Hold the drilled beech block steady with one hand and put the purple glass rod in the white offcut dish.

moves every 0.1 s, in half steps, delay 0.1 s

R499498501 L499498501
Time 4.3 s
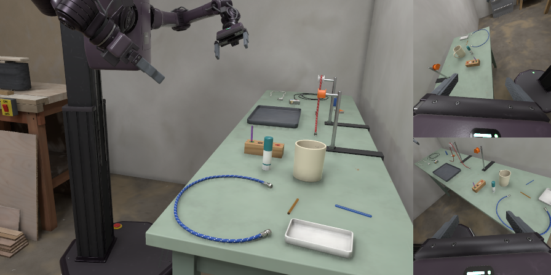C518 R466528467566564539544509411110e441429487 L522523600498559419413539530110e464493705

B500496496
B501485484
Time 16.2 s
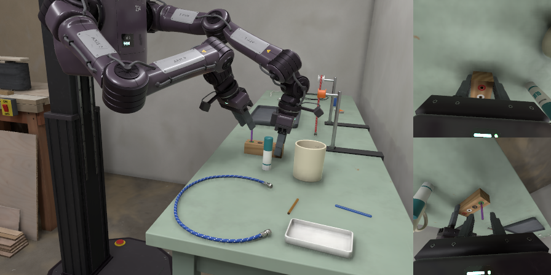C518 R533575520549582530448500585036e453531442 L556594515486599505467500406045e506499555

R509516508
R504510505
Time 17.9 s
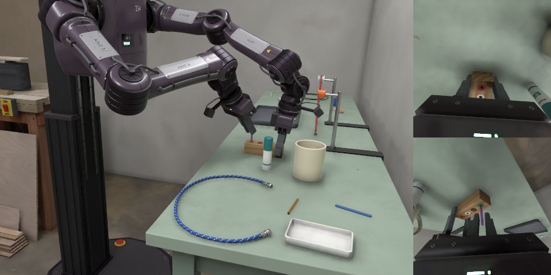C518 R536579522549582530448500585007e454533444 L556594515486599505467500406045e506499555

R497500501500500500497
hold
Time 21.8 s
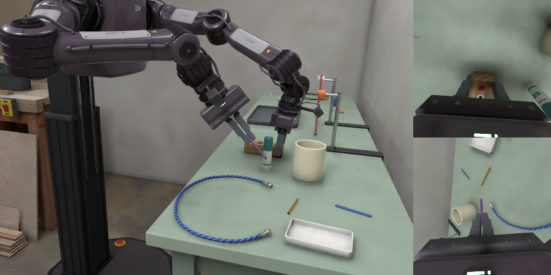C518 R527565452564577497424563482005e419510415 L556594515486599505467500406045e506499554

R516510435469478498500
R516510435469478498500
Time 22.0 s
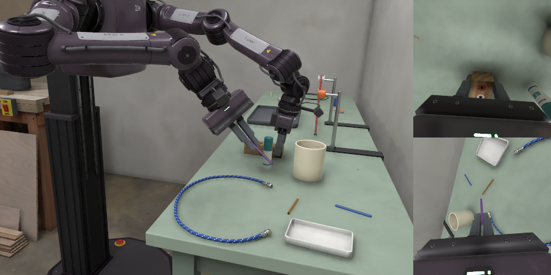C518 R529567443565576493427559466005e416509414 L556594515486599505467500406045e506499554

R518510436469478498500
R520512437469480498500
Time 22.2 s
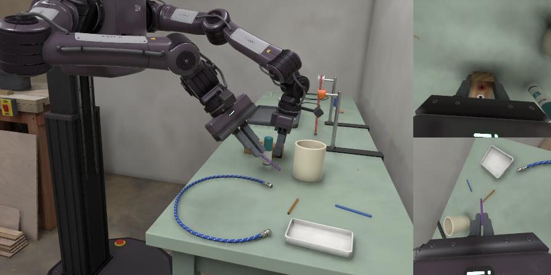C518 R531568438566575490430556456005e416509414 L556594515486599505467500406045e506499555

R521512438469480498500e509494500
R521514438468480500500
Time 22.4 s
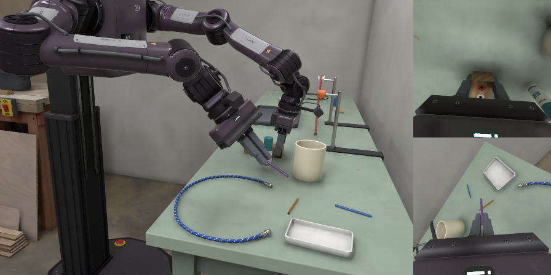C518 R533570430567573487434550444005e415509414 L556594515486599505467500406045e506499555

R523516439467480502500
R524520442468480503500
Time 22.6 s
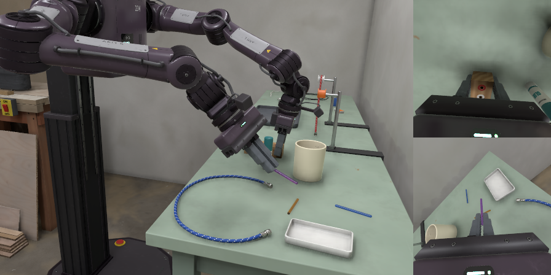C518 R536571423568572483438543434005e416508414 L556594515486599505467500406045e506499555

R526520441468480503500
R527520444467480502500
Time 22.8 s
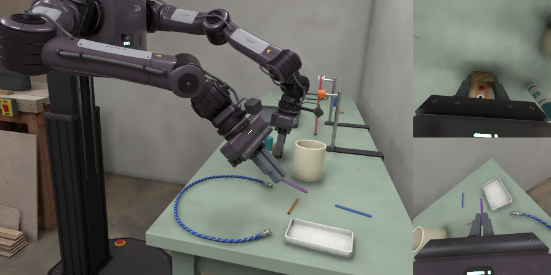C518 R539574416568570480443533425005e417508414 L556594515486599505467500406045e506499555

R528522447466480504500
R530524451468482505500
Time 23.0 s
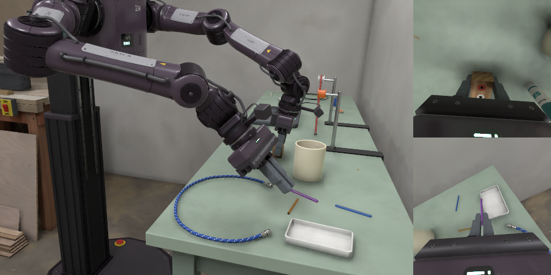C518 R542577410569568476449522417005e420509414 L556594515486599505467500406045e506499555

R528522459473486503500
R522522469477488503500
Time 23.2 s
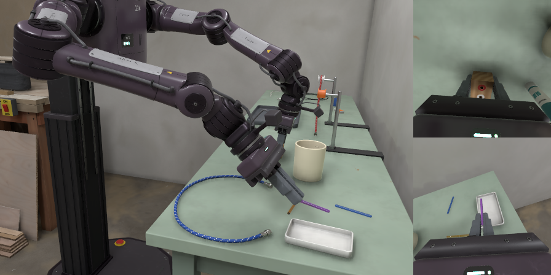C518 R546579404569567473454512412005e423510415 L556594515486599505467500406045e506499555

R515516481482490503500
R510510490487494502500
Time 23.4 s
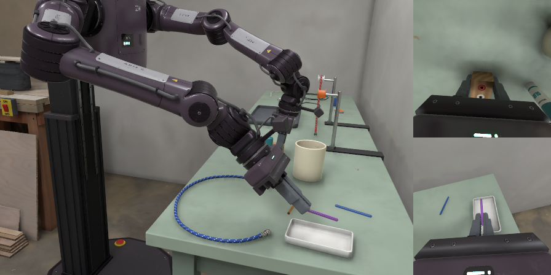C518 R548582401570565471458504409005e426511416 L556594515486599505467500406045e506499555

R505504496
hold
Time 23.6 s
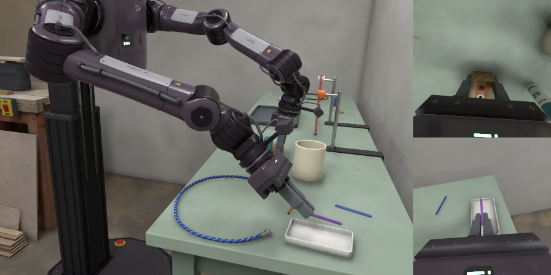C518 R549583400570565469460500408005e428512417 L557594515486599505467500406045e506499555

hold
hold
hold
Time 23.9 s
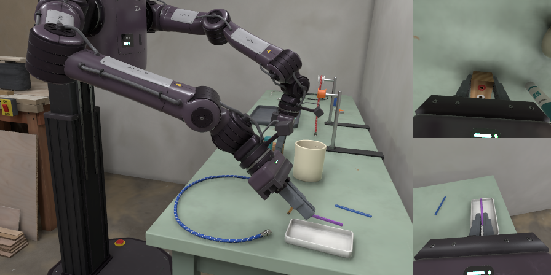C518 R549583400570565469460500408005e428512417 L557594515486599505467500406045e506499555

hold
hold
R497498505
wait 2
